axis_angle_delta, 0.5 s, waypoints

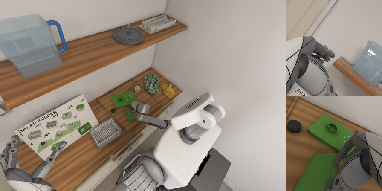R 487 -140 60, 2 6 -100, 94 -35 0, 23, tips 15 23 123, 17 75 124, 7 49 68, -11 46 61. L 361 411 635, 77 -62 -15, -64 -73 -24, 104, tips 9 10 133, 25 -112 135, 6 -113 135, -11 -113 131. Base. Camera 91 331 1083, 35 -52 -78, -70 -70 15

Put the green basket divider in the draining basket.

right position: 0.0 0.6 3.4; rotation: -0.78 0.21 0.59 20.1; gripper: 0.7; thumb: 0.1 1.3 -0.3; index: 0.2 -1.4 -0.5; middle: 0.0 0.0 0.0; ring: 0.0 0.0 0.0
left position: 0.0 0.0 0.0; rotation: 0.75 -0.61 -0.27 0.1
base: 0.0 0.0 0.0
